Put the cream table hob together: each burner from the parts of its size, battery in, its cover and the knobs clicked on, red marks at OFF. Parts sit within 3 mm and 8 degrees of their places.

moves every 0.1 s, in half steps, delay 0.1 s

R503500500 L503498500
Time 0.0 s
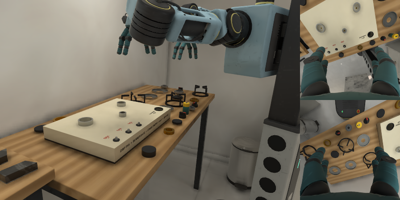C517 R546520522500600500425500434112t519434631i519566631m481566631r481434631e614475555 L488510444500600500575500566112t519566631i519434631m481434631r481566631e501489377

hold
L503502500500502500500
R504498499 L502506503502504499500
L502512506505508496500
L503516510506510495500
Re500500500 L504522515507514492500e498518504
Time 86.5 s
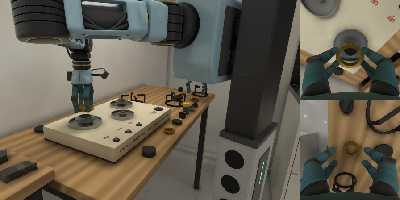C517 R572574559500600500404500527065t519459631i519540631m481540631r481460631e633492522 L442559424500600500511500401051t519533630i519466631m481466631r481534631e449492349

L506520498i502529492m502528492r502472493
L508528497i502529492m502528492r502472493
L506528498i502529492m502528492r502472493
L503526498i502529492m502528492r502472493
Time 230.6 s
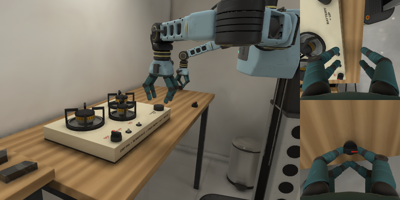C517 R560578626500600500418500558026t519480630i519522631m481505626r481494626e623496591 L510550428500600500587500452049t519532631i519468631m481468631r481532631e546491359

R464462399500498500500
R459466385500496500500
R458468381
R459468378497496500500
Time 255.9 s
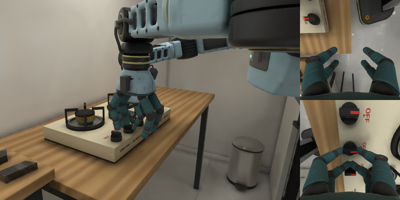C517 R486570413500600500411500546028t518477630i519522631m481506627r481493627e537506469 L494546357500600501588501452066t519542631i519459631m481459631r481541631e531489288

Rt500490500i500510500m500517502r500484502 L543406464i500499500
R504496502t500476500i500523500m500531504r500470504 L543406464
R504484502t500483500i500518500m500529504r500471504 L537420469
R504464502t500491500i500511500m500521502r500479502 L527440476
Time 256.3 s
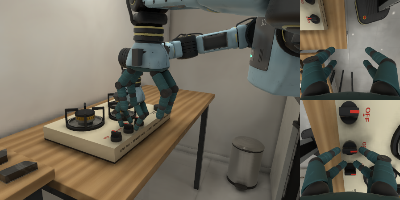C517 R486570413500600500411500546060t518460631i519536631m481527630r481474630e538506469 L500531351499600501588501452070t519543631i519457631m481457631r481543631e537486283

R508436504r500489501e496466511 L516466488
R516412505m500506500r500494500 L509484495
R527398509
R537392512
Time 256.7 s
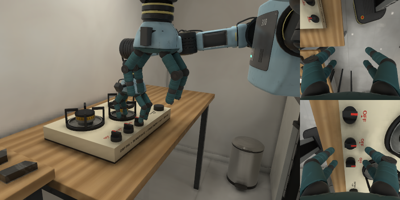C517 R487558413500600500411500546070t518456631i519543631m481542631r481458631e537500473 L503525348500600501588501452070t519543631i519457631m481457631r481543631e539485282

R544388514
R548388516
R548392516e508452527 Le498500501
R544400514e508450519
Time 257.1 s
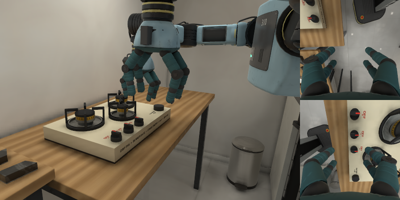C517 R494539415499600500411499546070t518456631i519543631m481543631r481457631e539492479 L503525348500600501588500452070t519543631i519457631m481457631r481543631e539485282

R537418512e507464515
R527440509e505476509
R516466505e502486503
hold
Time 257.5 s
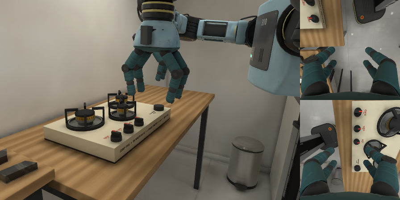C517 R500526417499600500411499546070t518456631i519543631m481543631r481457631e540487481 L503525348500600501588500452070t519543631i519457631m481457631r481543631e539485282

R504496502
hold
hold
hold
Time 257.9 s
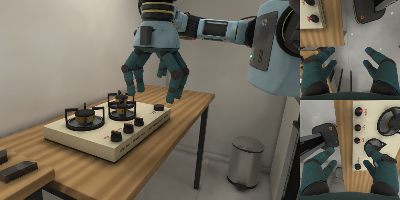C517 R500525417500600500411500546070t518456631i519543631m481543631r481457631e540486481 L503525348500600501588500452070t519543631i519457631m481457631r481543631e539485282

hold
hold
hold
R502500503 L502498503
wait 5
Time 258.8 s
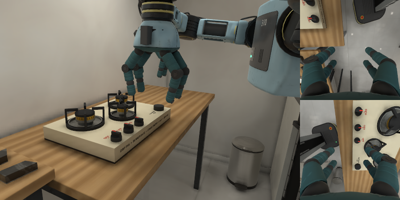C517 R500525418500600500411500546070t518456631i519543631m481543631r481457631e540486481 L503525349500600501588500452070t519543631i519457631m481457631r481543631e539485282

hold
hold
hold
hold
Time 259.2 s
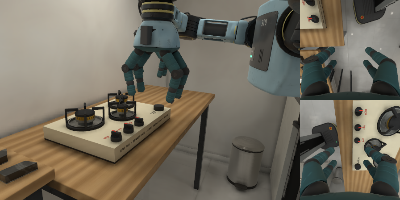C517 R500525417500600500411500546070t518456631i519543631m481543631r481457631e540486481 L503525348500600501588500452070t519543631i519457631m481457631r481543631e539485282

done
